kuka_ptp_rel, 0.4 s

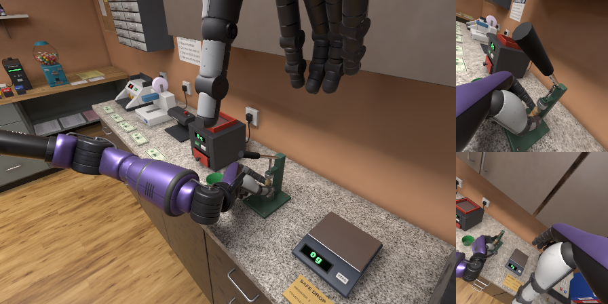R joints -22 133 55 112 -76 71 -123, 659 -325 579, 0 0 -100, 100 0 0, 168, tips 26 -19 216, 37 182 218, 7 183 219, -22 184 213, -49 181 180. L joints 61 -6 -81 68 -7 -92 163, 944 -113 85, 79 -31 -53, -34 -94 3, 8, tips 25 -55 217, 28 -100 219, 12 -79 109, -18 -75 98, -39 -73 89. Torso joints 563. Camera 407 -549 697, 52 65 -56, 76 -64 -3

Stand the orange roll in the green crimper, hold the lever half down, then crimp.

L: PTP_REL {A1 -0.59, A2 -0.15, A3 -0.15, A4 -0.70, A5 -0.51, A6 0.61, A7 0.39}
L: GRIP(0.0)
